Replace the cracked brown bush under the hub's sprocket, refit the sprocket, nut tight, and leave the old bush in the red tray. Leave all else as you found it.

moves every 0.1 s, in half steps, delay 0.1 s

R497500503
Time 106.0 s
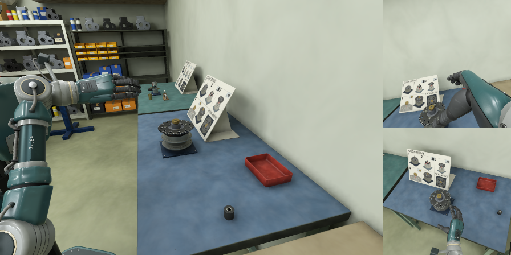C524 R441537406529546584591459491096t515488623i521606624m504606625r487607622l472604602e413587313

B501502504
B504506515
B509512531
B513518547
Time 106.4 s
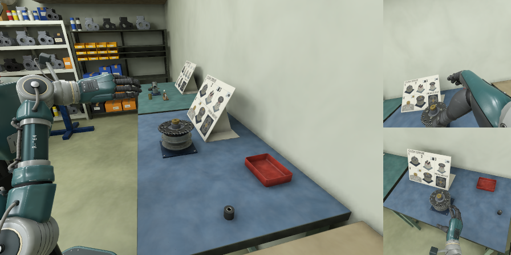C524 R441537409528546584591459493096t515488623i521606624m504606625r487607622l472604602e414587315

B517524560
R500500504 B519529570
B521532576
B521533579
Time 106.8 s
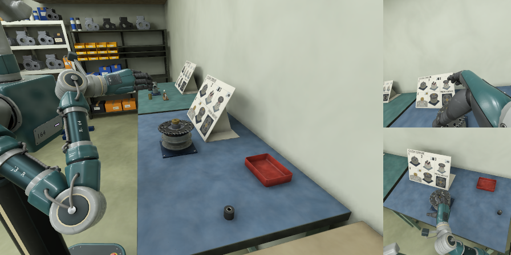C524 R445537435513546588591459508096t515488623i521606624m504606625r487607622l472604602e432587335

B521532578
B519530574
B517526566
B515522556
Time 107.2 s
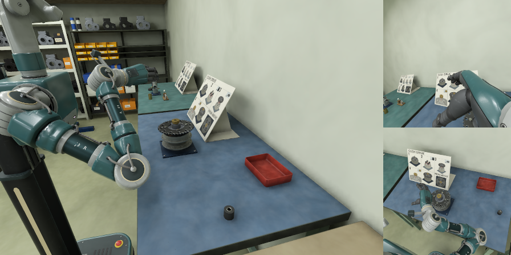C524 R444537467494546588587459527096t515488623i521606624m504606625r487607622l472604602e452587367

B512517542
B508511527
hold
hold
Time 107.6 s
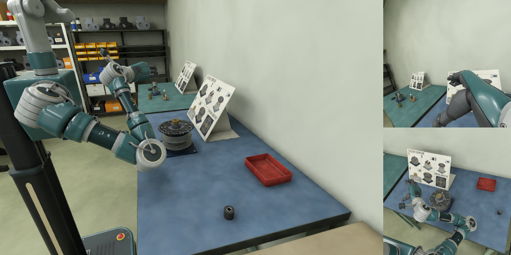C524 R440537483484547587584459537096t515488623i521606624m504606625r487607622l472604602e461587387

hold
hold
hold
hold
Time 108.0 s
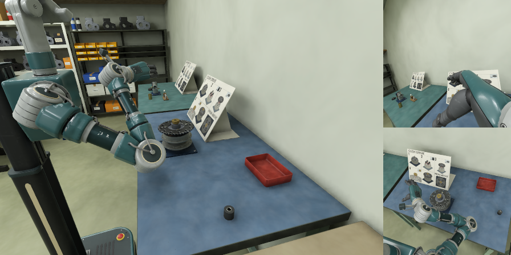C524 R440537482485546587584459536096t515488623i521606624m504606625r487607622l472604602e461587387

hold
hold
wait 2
Ri501500500r500489501l500498501
Ri502500500m501500500r500458494l502476507
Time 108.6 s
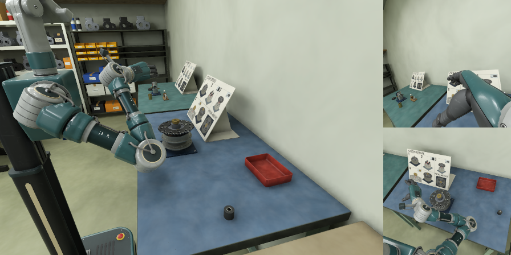C524 R440537482485546587584459536096t515488623i521606624m504606625r487607622l472604602e461587387

Rm502500500r502436467l506446496
Ri502500500m502500500r503447447l507438468
Rr502475452l504460454
Rl502487464
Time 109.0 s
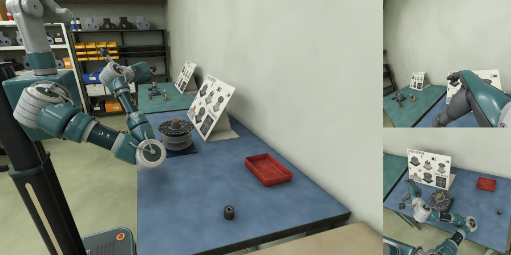C524 R440537483485546587584459536096t515488623i523605624m506606625r490540582l478542588e461587387

hold
Rr500500498
Rl501500498
R498496505501500497500
R498490512505498496500l500500498e504494498
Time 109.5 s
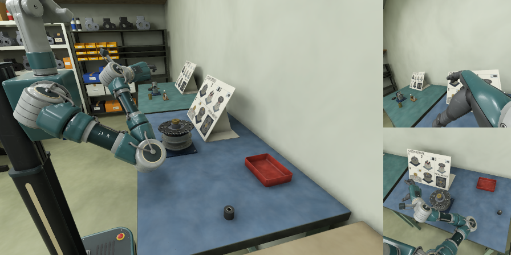C524 R440537483485546587584459536096t515488623i524605624m506606625r490540567l479539563e461587387

R499484518508496492500l500500498e507488495
R500478524509496492500e509484496
R499472529511494486500l500500498e512478497
R497466534514492483500e514474496
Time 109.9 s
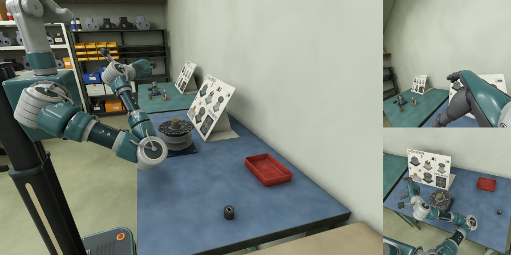C524 R440533486485542589581453536096t515488623i524605624m506606625r490540567l479539561e462585387

R497464538515490480500e515470495
R496460541518490477500e515466495
R494460542519488474500e517464495
R491460543520484470500e518458492
